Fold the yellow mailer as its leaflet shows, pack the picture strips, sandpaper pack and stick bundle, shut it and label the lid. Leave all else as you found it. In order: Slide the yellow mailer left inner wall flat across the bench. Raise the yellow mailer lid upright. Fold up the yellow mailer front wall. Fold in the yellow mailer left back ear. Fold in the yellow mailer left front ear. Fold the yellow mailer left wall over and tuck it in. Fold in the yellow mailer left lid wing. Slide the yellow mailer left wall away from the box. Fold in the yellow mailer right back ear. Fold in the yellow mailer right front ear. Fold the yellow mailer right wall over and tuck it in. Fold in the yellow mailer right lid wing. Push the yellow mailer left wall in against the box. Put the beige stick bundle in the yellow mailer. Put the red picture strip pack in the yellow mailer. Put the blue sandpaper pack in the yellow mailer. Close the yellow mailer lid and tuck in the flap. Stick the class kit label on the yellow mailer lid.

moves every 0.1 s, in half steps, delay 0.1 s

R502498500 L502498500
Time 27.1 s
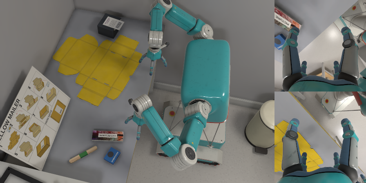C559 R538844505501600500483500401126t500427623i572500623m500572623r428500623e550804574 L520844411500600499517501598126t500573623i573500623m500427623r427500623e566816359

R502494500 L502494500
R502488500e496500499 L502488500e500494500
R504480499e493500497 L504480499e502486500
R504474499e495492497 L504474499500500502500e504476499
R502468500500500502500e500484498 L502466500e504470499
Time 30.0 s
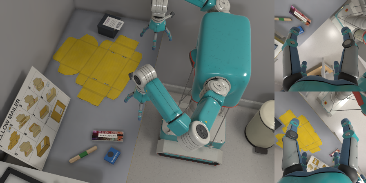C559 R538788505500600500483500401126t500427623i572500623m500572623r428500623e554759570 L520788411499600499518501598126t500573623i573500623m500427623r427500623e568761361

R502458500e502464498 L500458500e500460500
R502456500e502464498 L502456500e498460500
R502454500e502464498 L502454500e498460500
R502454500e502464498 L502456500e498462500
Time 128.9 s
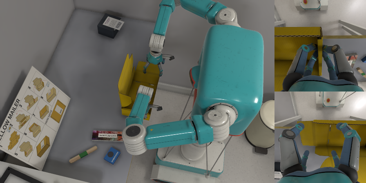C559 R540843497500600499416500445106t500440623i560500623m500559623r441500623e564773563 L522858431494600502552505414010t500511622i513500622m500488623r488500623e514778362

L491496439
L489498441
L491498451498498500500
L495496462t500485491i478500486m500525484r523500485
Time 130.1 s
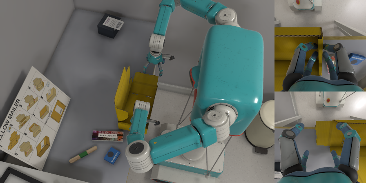C559 R540843497500600500416500445106t500440623i560500623m500559623r441500623e564773563 L518858413494600502552505415024t500518623i519500622m500482623r482500623e518774345

Lt500502500m500497500
L502496500
L504488499
L504478499
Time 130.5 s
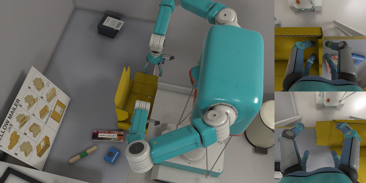C559 R540843497500600500416500445106t500440623i560500623m500559623r441500623e564773563 L518858413494600502552505415040t500526623i526500623m500473623r474500623e518774345

L506464499
L508456499
L506460499
L504472499
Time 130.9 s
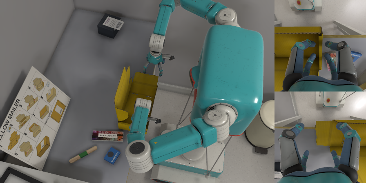C559 R540843497500600500416500445106t500440623i560500623m500559623r441500623e564773563 L519851413494600502552505415039t500526623i526500623m500473623r474500623e518770344

L502486500
L502494500
hold
hold
B498500495
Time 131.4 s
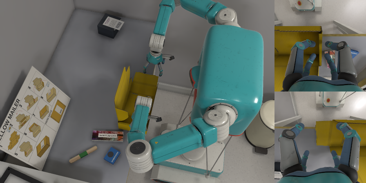C559 R540843497500600500416500445106t500440623i560500623m500559623r441500623e564773563 L520848413494600502552505415039t500526623i526500623m500473623r474500623e518768343

B492500481
B485500463
B481500451
L504496499 B480498448
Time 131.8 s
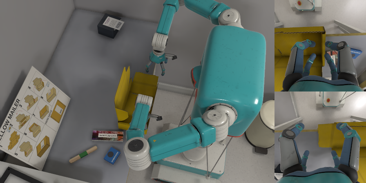C559 R546843499501600500414500449106t500440623i560500623m500559623r441500623e574773563 L521848416494600502548505412039t500526623i526500623m500473623r474500623e517768347

R500498502 B484496454
B491495466
R498500500
hold
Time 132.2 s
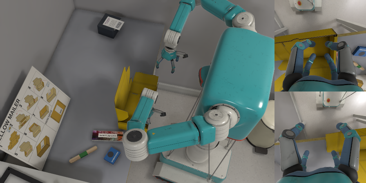C559 R560842503500600500409500459106t500440623i560500623m500559623r441500623e594772565 L526848424494600503538505408039t500526623i526500623m500473623r474500623e514768355

R499498496
hold
L504496497
hold
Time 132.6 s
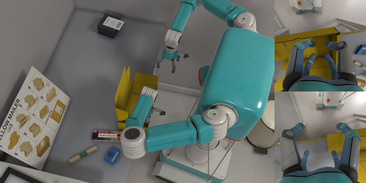C559 R560843504500600499408500460106t500440623i560500623m500559623r441500623e595773565 L526848425494600503537505407039t500526623i526500623m500473623r474500623e513768357

hold
R502496500
hold
Lt500502500i502500500m500499500r498500500 B500500500
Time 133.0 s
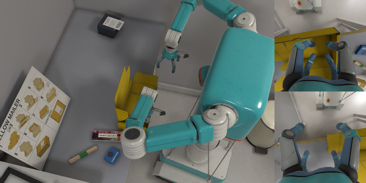C559 R560843504500600499408500460106t500440623i560500623m500559623r441500623e595773565 L526848425494600503537505407039t500526623i526500623m500473623r474500623e513768356

R494502499500498498500t500492500i508500500m500508500r492500500 L494500503500498500500t500510500i510500500m500491500r490500500
R483508497499498496500 L490504510500496498500t500518500i518500500m500482500r482500500
R458520496499496494500 L481512518499494496500t500521500i522500500m500478500r478500500
R434532494496492491500 L476522523501492494500r484500500
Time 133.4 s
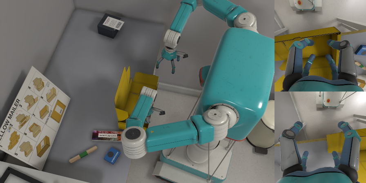C559 R559843503502600499409501459118t500434623i566500623m500565623r435500624e594773564 L525848425495600502538504408056t500535623i534500623m500466623r466500623e513768357

R420540495495488487500m500501500 L474526523501490494500m500491500
R413544494495488485500 L475530521499490496500
R413544492495488487500 L479532518500490498500
R417542493495488487500 L481534518500490498500
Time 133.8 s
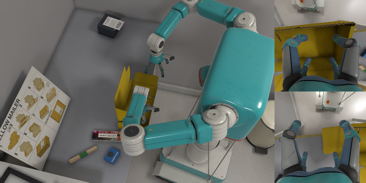C559 R540854502513599496413510451122t500432623i568500623m500568623r433500623e582781549 L519856431499600502546502411086t500550623i550500623m500450623r451500623e512774363

R432532496496492491500 L483534517500490498500
R455520498499496494500 L487532517498492498500
R478510500500498498500 L492528512498494500500
R492502500500498500500 L497528505
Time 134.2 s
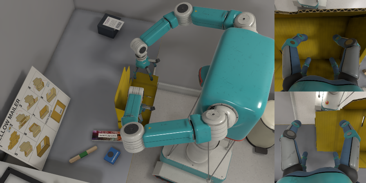C559 R528860501520598495417515447122t500432623i568500623m500568623r433500623e576785539 L515863434501600501551500414086t500550623i550500623m500450623r450500623e512779367

L500524500
L502518500
L502512500
L502516498
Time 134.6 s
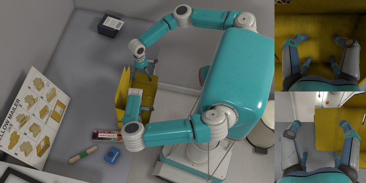C559 R526861501521598495417515446122t500432623i568500623m500568623r433500623e575786537 L515868435500600501552501415086t500550623i550500623m500451623r450500623e513782368

L502518498
Lm500499500
L502518498498500498500r500500501
hold
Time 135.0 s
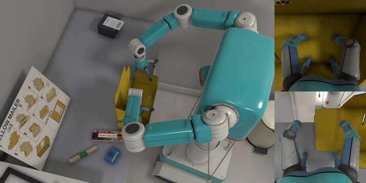C559 R527861501520598495417515446122t500432623i568500623m500568623r433500623e575786537 L515868435500600502552501415086t500550623i550500622m500450623r450500622e513782368

Li500500502m500499501
hold
Lt500500501
R494500501 Li501500502
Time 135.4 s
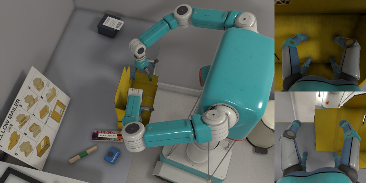C559 R527861501520598495417515446122t500432623i568500623m500568623r433500623e575786537 L515868435500600502552501415087t500550623i550500623m500450623r450500623e513782368

hold
Lr500500502
Lt500500499
Lm500498500
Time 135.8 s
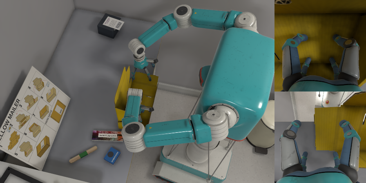C559 R526861501520598495417515446122t500432623i568500623m500568623r433500623e575786537 L515868435501600501552501415086t500550624i550500623m500450623r450500623e513782368

R496498501
R483500505
R469502508 Li502500501m500500499
R457504508 Lm500501500r500500501
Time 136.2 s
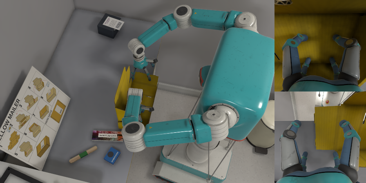C559 R525861501520598495417515446122t500432623i568500623m500568623r433500623e574786535 L515868435500600501552501415088t500550623i549500623m500449623r450500623e513782368

R452504505
R464506491504500499500
R479506475506500499500
R497506472 Lr499500500
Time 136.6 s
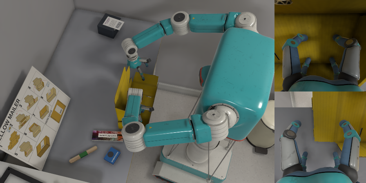C559 R516862501521598497417516446122t500432623i568500623m500568623r433500623e570787521 L515868435500600501552501415087t500550623i550500623m500450623r450500623e513782368

R512504475504500501500 Li503500500
R529504482503498504500
R543504482501496508500e517492558
R549506477501496514500 Li503500501
